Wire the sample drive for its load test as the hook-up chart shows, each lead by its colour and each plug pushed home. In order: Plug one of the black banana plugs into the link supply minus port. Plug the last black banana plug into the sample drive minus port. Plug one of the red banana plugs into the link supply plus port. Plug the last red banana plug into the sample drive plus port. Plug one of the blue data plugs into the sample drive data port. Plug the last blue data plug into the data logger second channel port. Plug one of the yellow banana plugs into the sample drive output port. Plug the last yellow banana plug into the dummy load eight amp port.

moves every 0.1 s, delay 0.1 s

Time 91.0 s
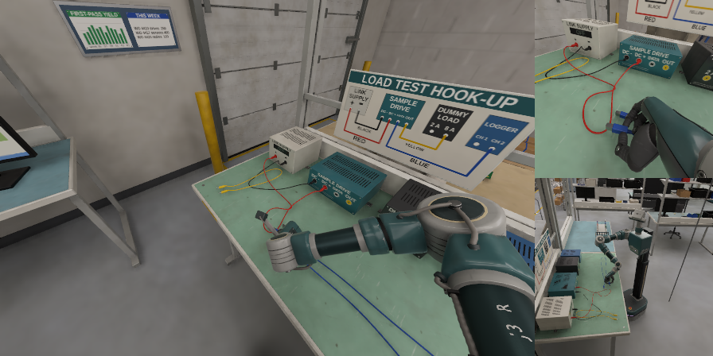C540 R512643338468588535574500567001t518535606i518558608m507544565r490541557l479541552e578562290 E520540

Rm500501499r499501499l500501499
hold
R499499500500501500500
R501497501498504503500
R504494504495509506500
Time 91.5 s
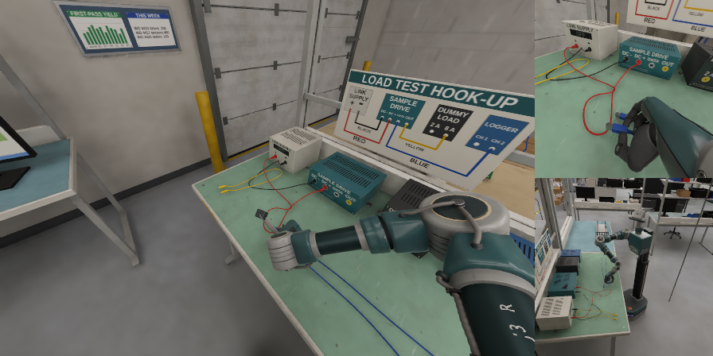C540 R512642339468588535575500567001t518535606i518558608m507545563r490542556l478542551e578561290 E520540

R510492511492514510500
R516492517490518512500
R523492524490520514500
R527493528491520516500i501493496r500501500
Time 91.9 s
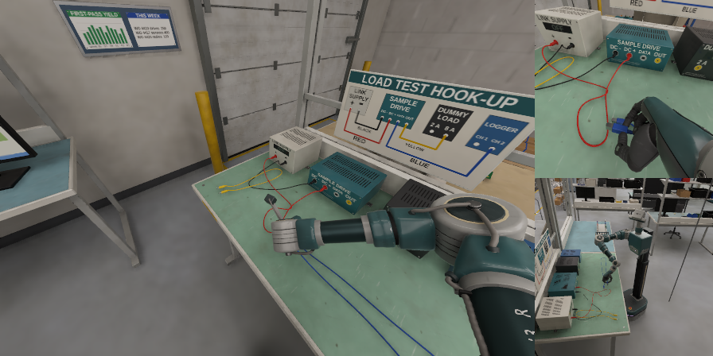C540 R517639344463587532586519548001t518535606i518558608m507545563r490542556l478542551e583561287 E520540

R532493533492520517500t501508496i502492495
R536494536493520517500t501509495i502490494
R536494536494520517500t501511494i502489493
R534495533496520517500t501512493i502488492
